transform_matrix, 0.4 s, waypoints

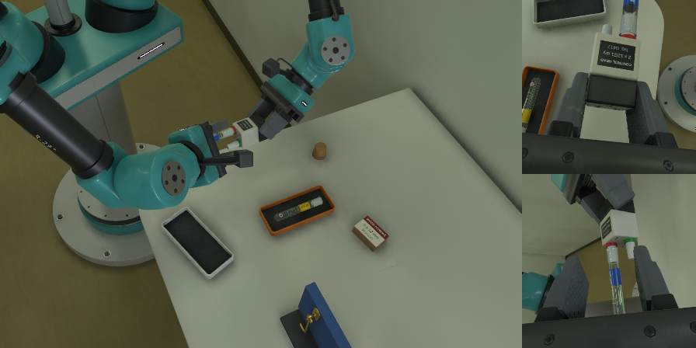R 588 -53 948, -16 89 -44, 69 -22 -69, 46. L 583 66 894, -12 -79 -60, -93 30 -21, 39. Camera 966 -420 1599, -35 46 -82, 74 67 6
right matrix: 0.709 0.687 -0.159 0.588 0.410 -0.217 0.886 -0.053 0.574 -0.693 -0.436 0.948; gripper: 0.046
left matrix: -0.344 -0.931 -0.120 0.583 -0.530 0.298 -0.794 0.066 0.775 -0.209 -0.596 0.894; gripper: 0.039

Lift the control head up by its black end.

right matrix: 0.712 0.684 -0.162 0.576 0.417 -0.225 0.881 -0.047 0.566 -0.694 -0.445 0.934; gripper: 0.036
left matrix: -0.344 -0.931 -0.123 0.584 -0.527 0.300 -0.795 0.066 0.777 -0.209 -0.594 0.895; gripper: 0.029
